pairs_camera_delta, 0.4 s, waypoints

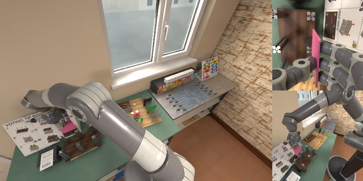R -499 221 731, -6 63 77, -47 -70 54, 0, tips 0 -12 175, 30 9 177, 0 9 177, -30 9 177. Base. Camera 963, 0 -71 -70

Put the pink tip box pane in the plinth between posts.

position x=-19 y=+20 z=-4 rotation rx=+0.0 ry=-0.2 rz=+0.1 thumb thumb_x=+0 thumb_y=+21 thumb_z=-11 index index_x=+0 index_y=-11 index_z=-4 middle middle_x=+0 middle_y=-11 middle_z=-5 ring ring_x=+0 ring_y=-11 ring_z=-5 | base forward=+0 left=+0 turn_left=+0.0
